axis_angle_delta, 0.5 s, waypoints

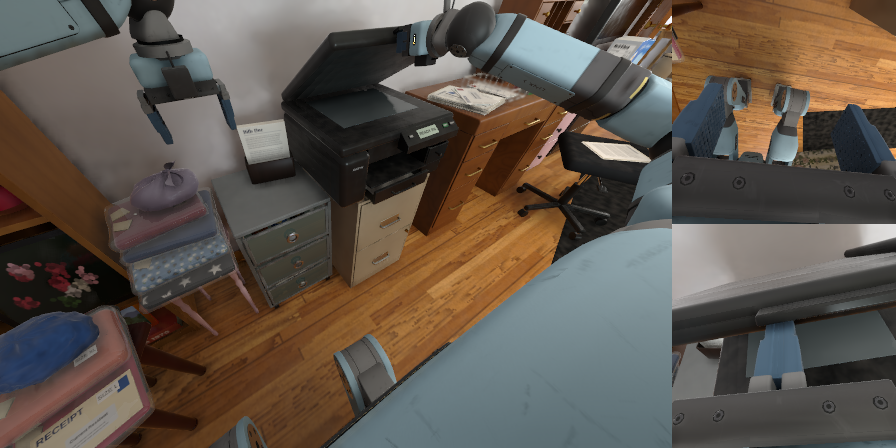R 628 -539 420, 98 -4 -21, -4 -100 0, 0. L 598 -49 343, 0 0 -100, 0 -100 0, 94. Camera 136 -43 512, 58 -36 -73, -53 -85 0

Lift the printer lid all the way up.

right position: 6.6 0.0 9.1; rotation: -0.02 -0.98 -0.18 8.3
left position: 0.0 0.1 0.0; rotation: -0.89 -0.40 0.21 0.1
